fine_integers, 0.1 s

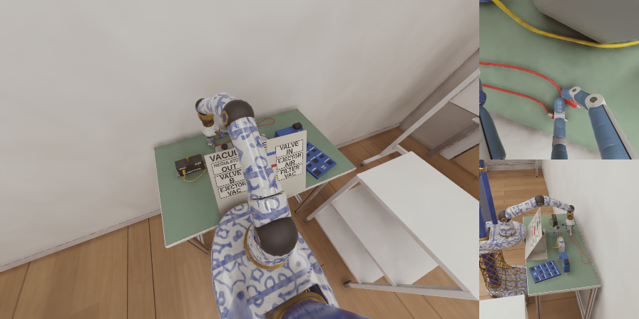R 655 23 16, 1 -8 -100, 9 99 -8, 76, tips 0 -117 122, 11 6 147, -7 5 147. Base. Head -22 54. Camera 8 124 718, 55 -22 -81, -37 -93 0
65476,2274,1639,1438,31248,-1197,7609,0,-11737,12207,1117,557,14684,-686,463,14660,0,0,0,-3835,9409

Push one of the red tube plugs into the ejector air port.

65490,2287,1616,1434,31252,-1199,6113,0,-11734,12212,449,799,14293,26,553,14116,-5,2,1,-3830,9403
